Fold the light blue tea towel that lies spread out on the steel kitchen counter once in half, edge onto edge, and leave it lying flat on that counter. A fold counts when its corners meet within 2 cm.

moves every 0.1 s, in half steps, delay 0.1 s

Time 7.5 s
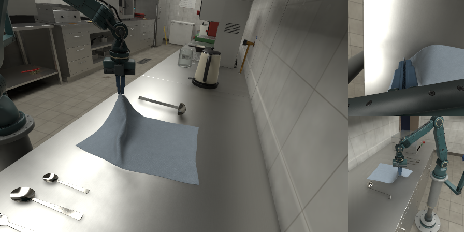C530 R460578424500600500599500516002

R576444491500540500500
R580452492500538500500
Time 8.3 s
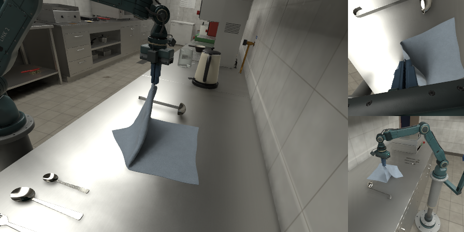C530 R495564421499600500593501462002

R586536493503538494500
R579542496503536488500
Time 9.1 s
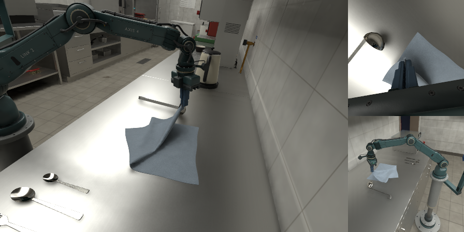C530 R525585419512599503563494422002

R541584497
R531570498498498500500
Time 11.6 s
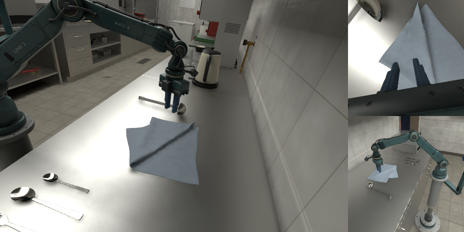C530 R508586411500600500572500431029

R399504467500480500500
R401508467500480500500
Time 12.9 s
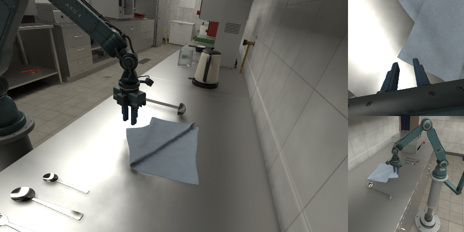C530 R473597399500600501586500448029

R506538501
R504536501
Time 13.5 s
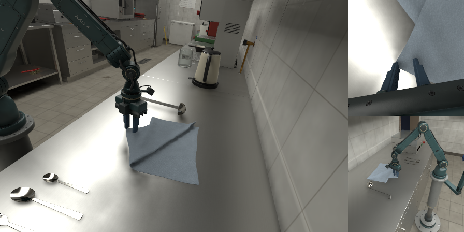C530 R474606399499600500586500448029

R500506500
R500504500500500500490
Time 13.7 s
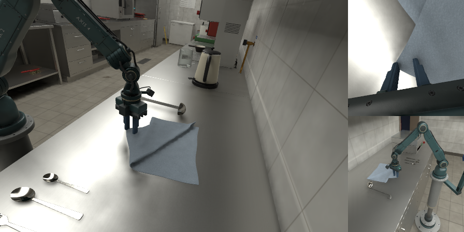C530 R474607399499600500586500448029

R504504497
R509504495500502500490
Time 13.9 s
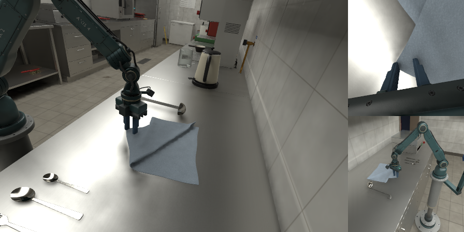C530 R474607399499600500586500448030

R511504493
R509504493500502500490
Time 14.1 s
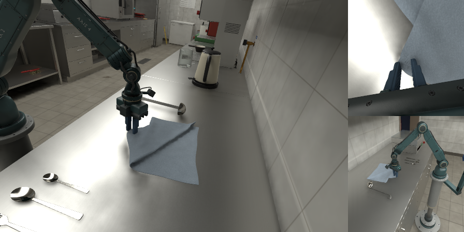C530 R475607399499600500585500448020

R509504493500502500490
R509504493500502500490
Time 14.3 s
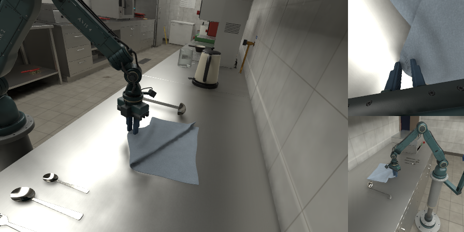C530 R476607398499600500585500447020

R507504495500502500490
R502504498500502500494
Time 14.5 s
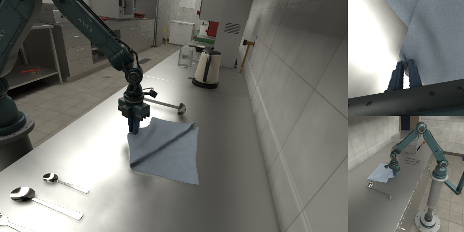C530 R477607398499600500585500447009

R500502498500504500495
R502498498498504500495
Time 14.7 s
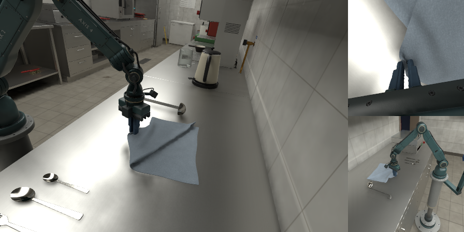C530 R477607398499600500584501446009

R509484491498504500500
R518466482500504500500
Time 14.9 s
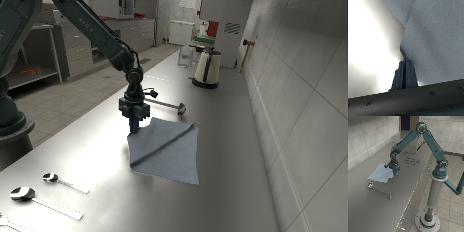C530 R477607398499600499584500445002

R534440470500508500500
R545422461500512500500
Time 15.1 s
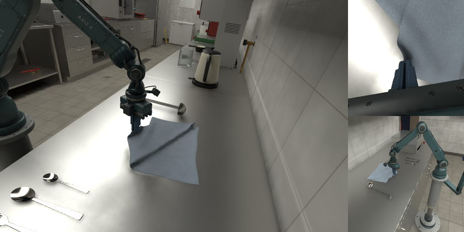C530 R480603395499600500583500444002

R552412452500514500500
R555414450500512500500
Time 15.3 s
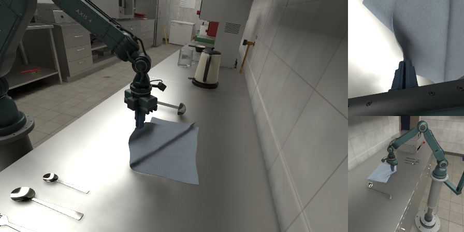C530 R485594391499600500580500440002

R559420445500512500500
R564432442500512500500
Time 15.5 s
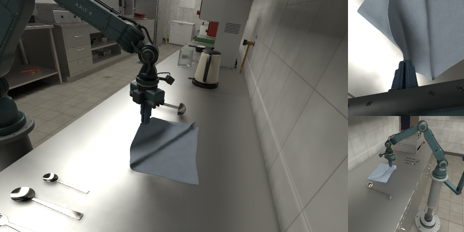C530 R490585386499600500577500437002

R571450436500514500500
R575472431500514500500
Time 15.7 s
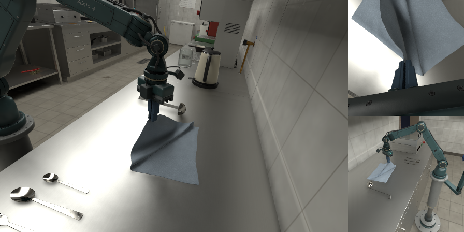C530 R497579380499600500574500433002

R580498427500514500500
R580522427498512498500
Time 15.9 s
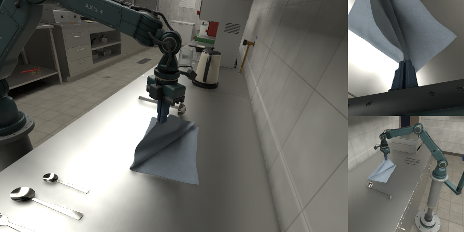C530 R505576373499600500571501429002

R575546433499512496500
R566564438499512494500
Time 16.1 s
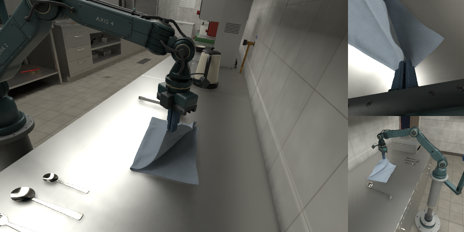C530 R513579365500600500568500427002

R559578447499512494500
R552586454499510494500
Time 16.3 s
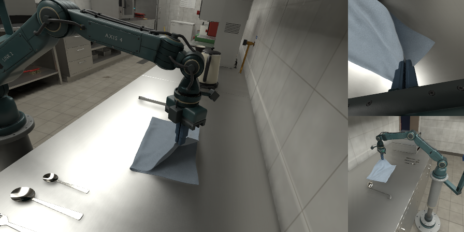C530 R520586359502600500565499424002

R539582465
R527570475
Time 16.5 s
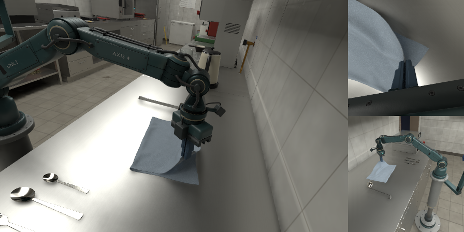C530 R525595355503600499562498422002

R518550484
R511534489498500500540
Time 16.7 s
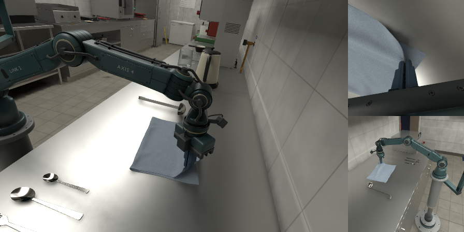C530 R527602353503600499562497422002

R507516495500500500540
R502506500500500500540
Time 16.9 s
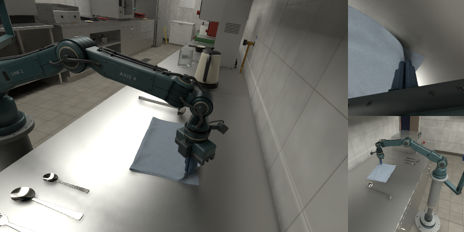C530 R528604352503600499562497422002

R500502500500500500540
R500500502500500500528
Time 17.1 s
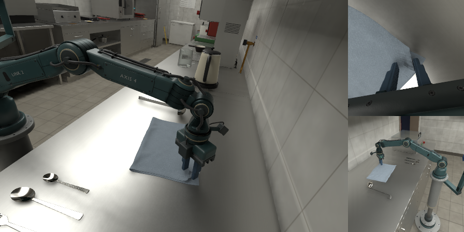C530 R528605352503600499562497421043

hold
R500502498
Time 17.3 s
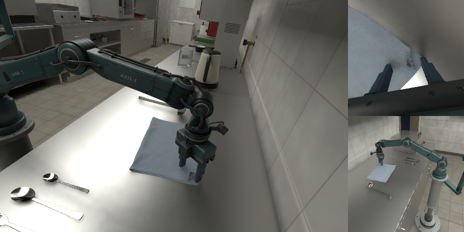C530 R528605352503600499562497422060

R510502487499500496500
R519500476497500492500
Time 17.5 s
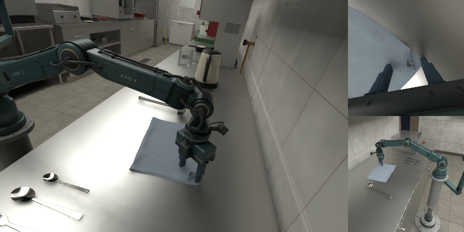C530 R528605352503600499562497422060

R527498465496500487500
R529498461496500485500
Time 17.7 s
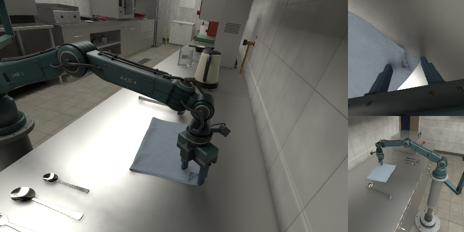C530 R531605349507600498562494422060

R529498461496500483500
R526500467498500486500
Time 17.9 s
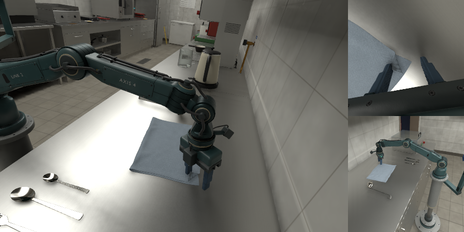C530 R534605345512599496561490422060

R519502478497500492500
R510506487
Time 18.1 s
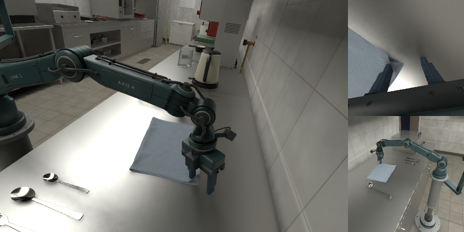C530 R536605342517598496561486422060

R502508496
R500510498
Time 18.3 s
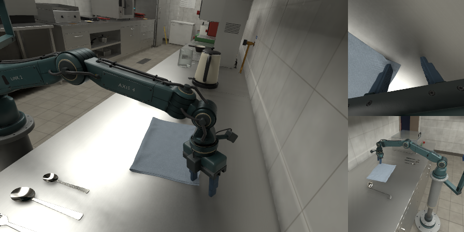C530 R537605341517598495561485422060

R500510500
hold
R500510500500500502500
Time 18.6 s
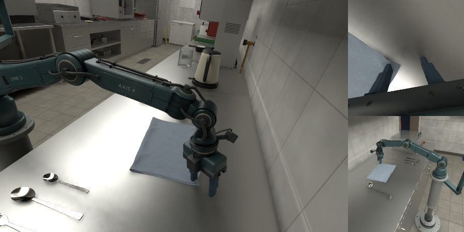C530 R537605341517598495561486422060

hold
R500510500500500500500
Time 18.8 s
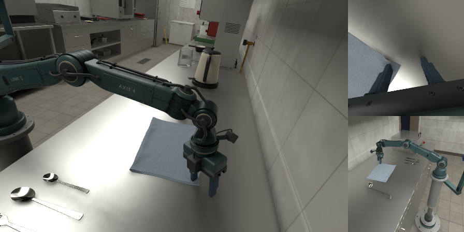C530 R537606341517599495561486422060

hold
hold
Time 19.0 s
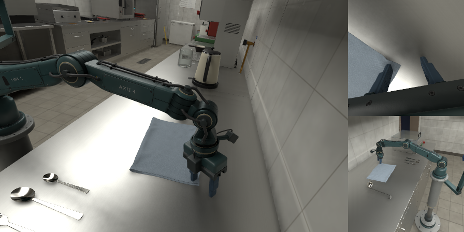C530 R537606341517598496561486422060

hold
R498486500497500494500
R496462501495500489540
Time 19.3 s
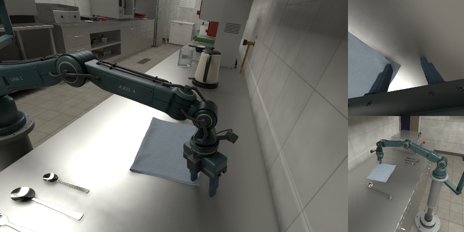C530 R537606341517598496561486422060

R487428506496500487540
R474412513499500494540
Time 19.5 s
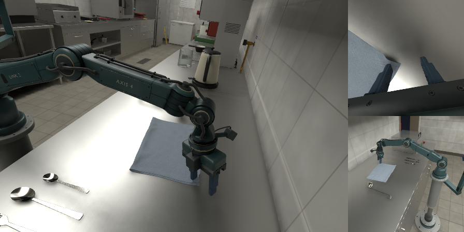C530 R537602341520598494560483422060

R459406519500500500540
R449416522503500506525
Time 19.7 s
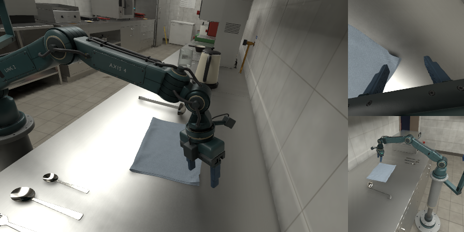C530 R534593342523597494560481422085

R445424523503500510500
R449434522503500510500
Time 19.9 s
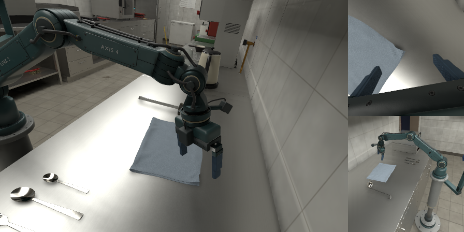C530 R529585344522597494560482422110

R459450519503500508500
R468462514503500506500
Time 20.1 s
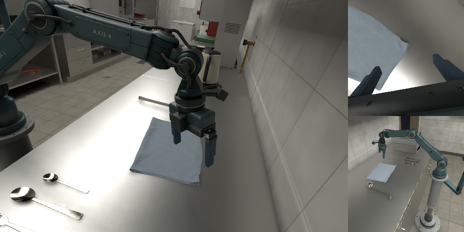C530 R524578346518598495561485422110

R483482508
R494492503500500502500
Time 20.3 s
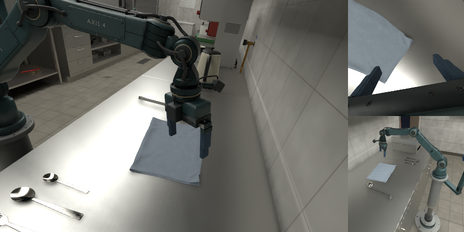C530 R520574348516599496561487422110

R500502500500500502500
hold
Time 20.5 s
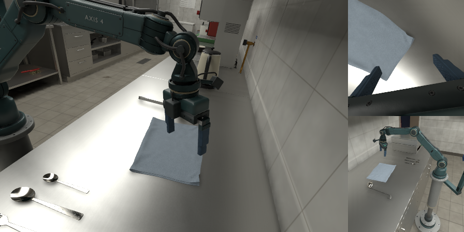C530 R520573348515599496561488422110

hold
hold
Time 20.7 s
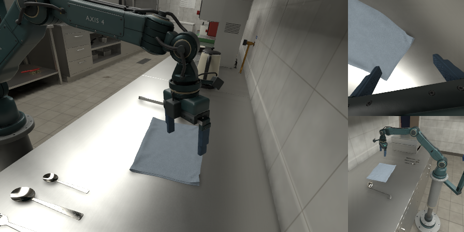C530 R520573348515599496561488422110

hold
hold
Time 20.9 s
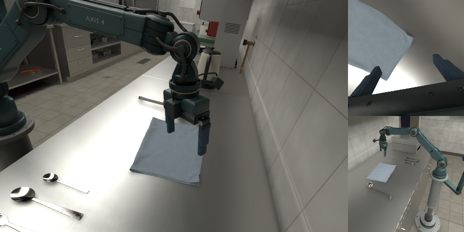C530 R520573348515599496561488422110

hold
hold
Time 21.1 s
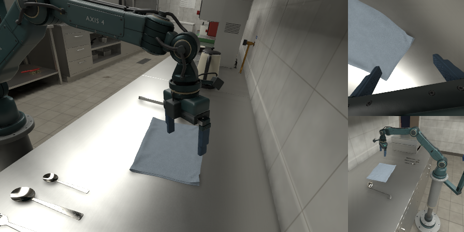C530 R520573348515599496561488422110

hold
hold
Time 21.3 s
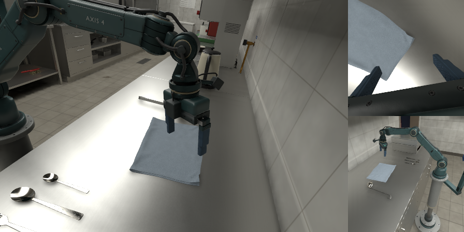C530 R520573348515599496561488422110

hold
hold
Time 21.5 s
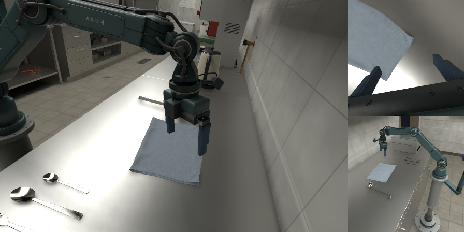C530 R520573348515599496561488422110

done
